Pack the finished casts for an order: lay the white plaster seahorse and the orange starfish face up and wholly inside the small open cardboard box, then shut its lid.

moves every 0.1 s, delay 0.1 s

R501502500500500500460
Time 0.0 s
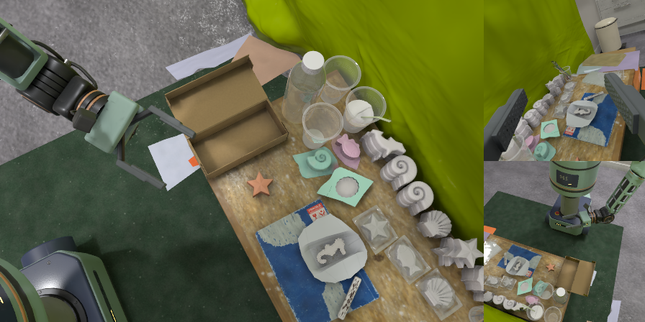C573 R477641294586507449449522417080e393550325

R502504498502502502460
R505508494505505505460
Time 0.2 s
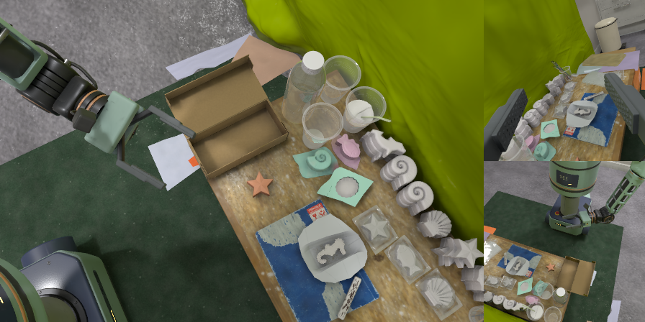C573 R477641294586507449449522417080e393550325

R509515488511510509500
R514523481517516514460
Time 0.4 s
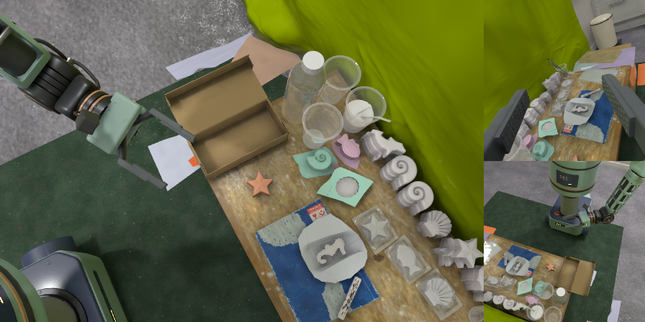C573 R477643292584512447445523419064e395549325

R518532474524522518480
R521539470531527521500
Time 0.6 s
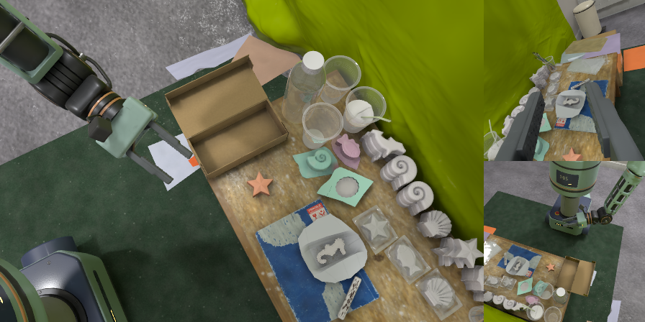C573 R480647289576526440435526429033e402545324

R522543469535530520500
R523543471538532518500
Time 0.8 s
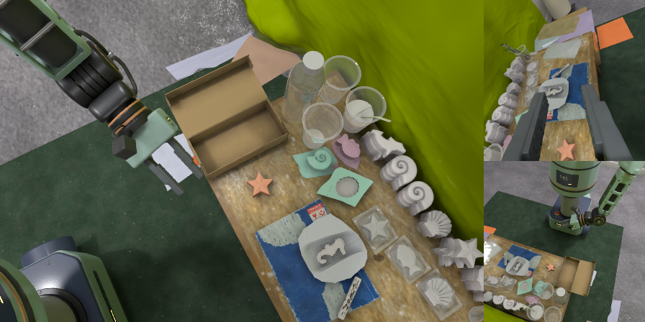C573 R484654283560547435420529447032e416539321

R525544473539532515500
R528544475541533511500
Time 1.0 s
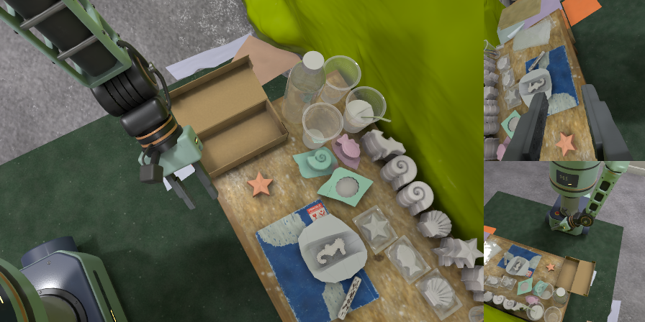C573 R488662278541567439409530472032e433533315

R531544477541533507500
R534544478541533503500
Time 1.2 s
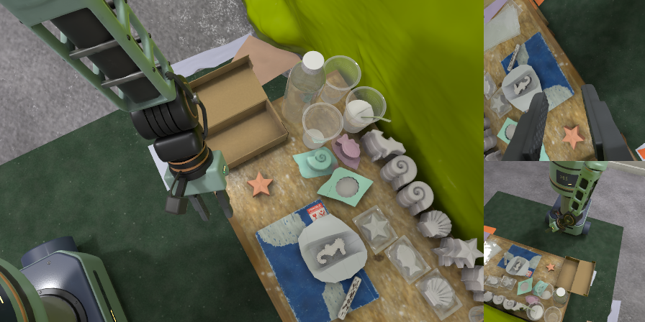C573 R493670273525584451404527498032e449530305

R537545480541532499500
R541546480541532495500
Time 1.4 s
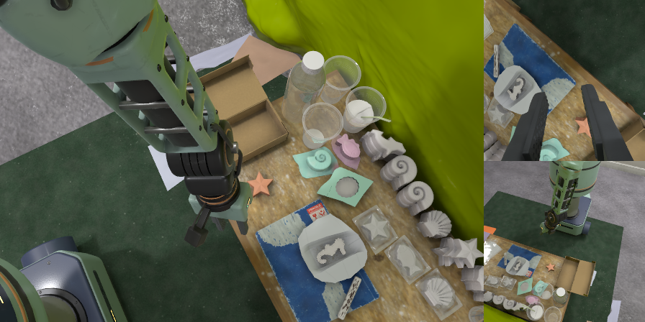C573 R499677269515594470406523525032e464530292

R543546482539531490500
R545544483537530486500
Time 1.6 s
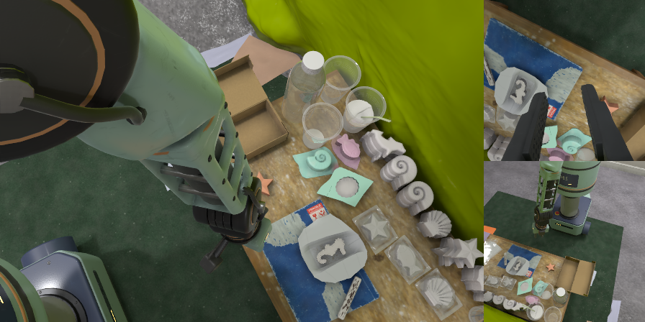C573 R507685266515599491414517549032e476534280

R544542486536528481500e525552463
R546538488536528474500
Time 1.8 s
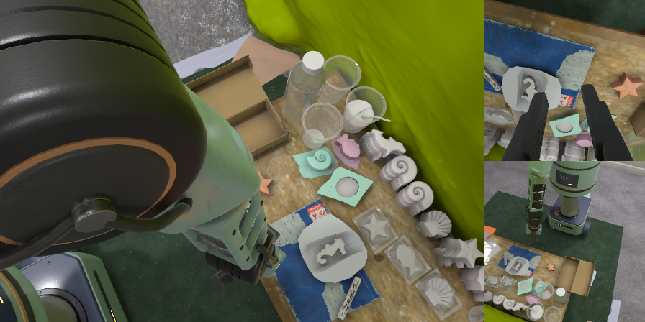C573 R515693263523597510427511567032e482542271

R546537487532526472500e515567463
R543537487524520474500
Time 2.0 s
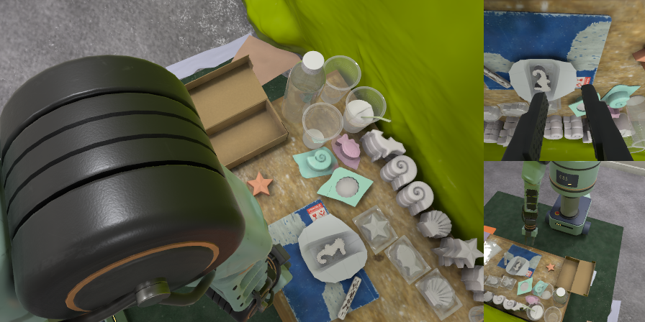C573 R523699261541588525441505581032e487553264

R538538487515513481500
R531538491507506489500
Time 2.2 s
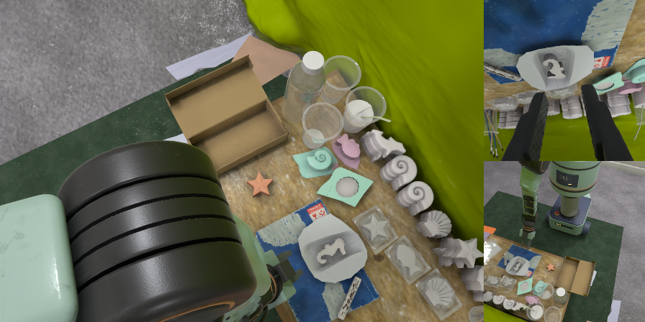C573 R531706258557576531452501588032e489566258

R523533496
R516526499
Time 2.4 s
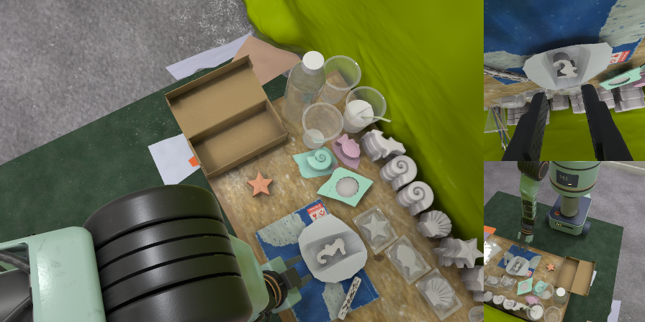C573 R537712257563571531455500590032e488576253

R508517501
R504509500
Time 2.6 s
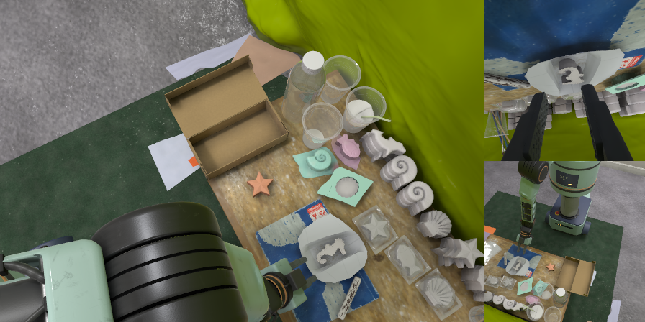C573 R540716257563571531455500590032e487582251

hold
R501502501500500500500
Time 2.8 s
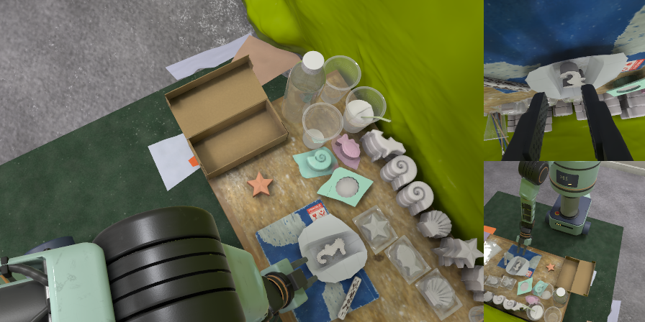C573 R540717256563571531455500589032e487583251

R500502501
hold
R502503502
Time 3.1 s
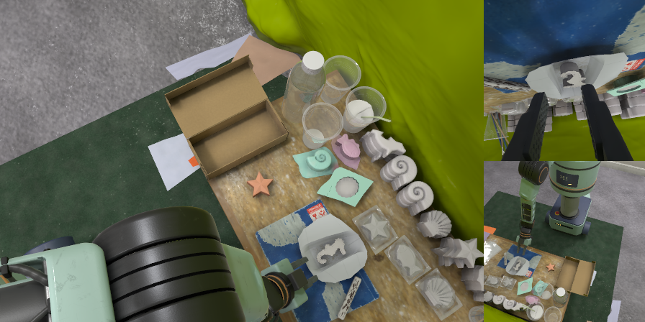C573 R540717256563571531455500589032e487583251

R506505504
R511508508
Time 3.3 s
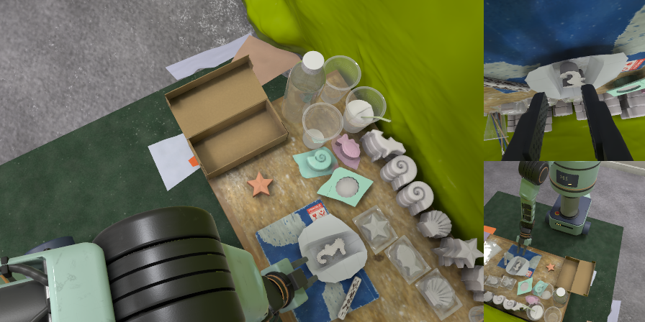C573 R540717257563571531455500589032e487583251

R517511512
R520515514
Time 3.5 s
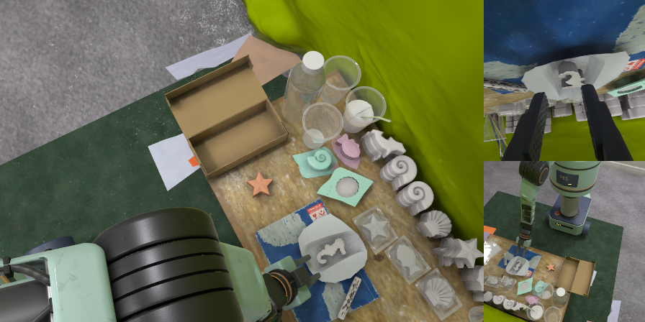C573 R542718258563571532455500589032e487585251

R520518514
R516519511
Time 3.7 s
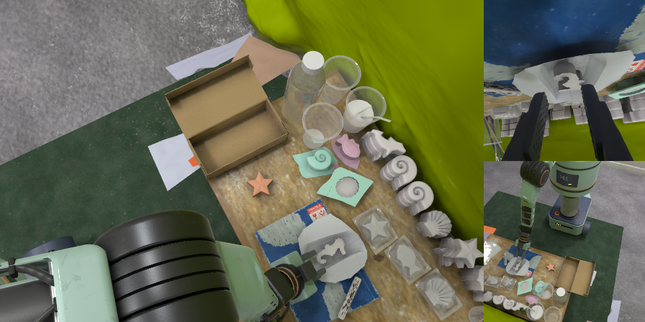C573 R546721261563571532455500589032e486587250

R510519507
R505516504
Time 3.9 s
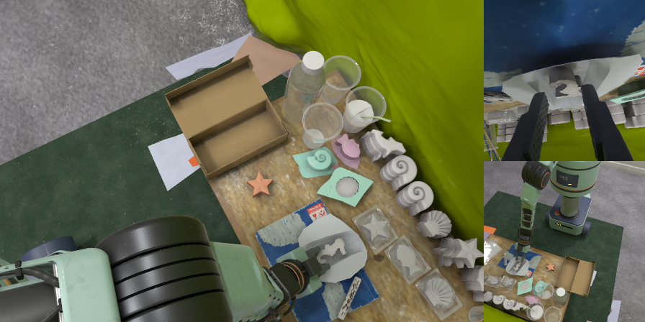C573 R549724263563571532455500589032e484592250

R502512502
R501508501
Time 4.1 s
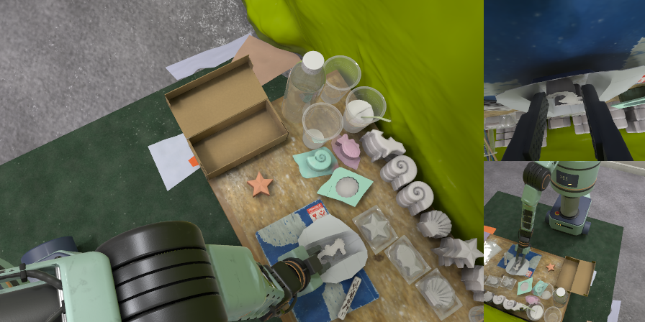C573 R549726264563571532455500589032e483595249

hold
hold
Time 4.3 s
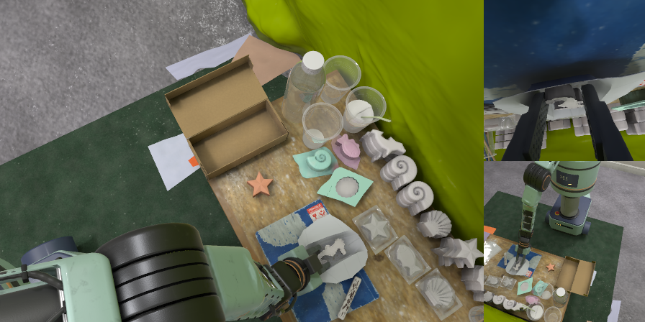C573 R549727264563571532455500589031e482597249

hold
R501503500500500500490
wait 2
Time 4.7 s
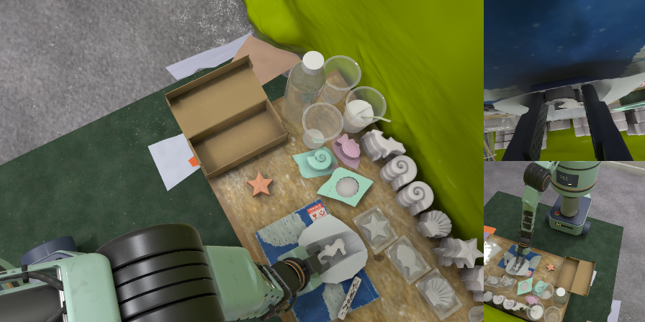C573 R549727264563571532455500589031e482597249

hold
R500502500
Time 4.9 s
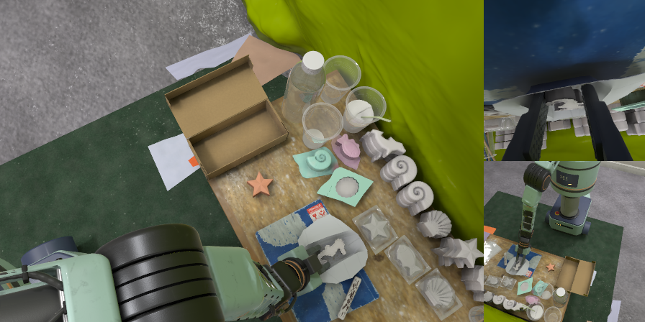C573 R550727264563571532455500589027e482597249

R500502500500500500497
hold
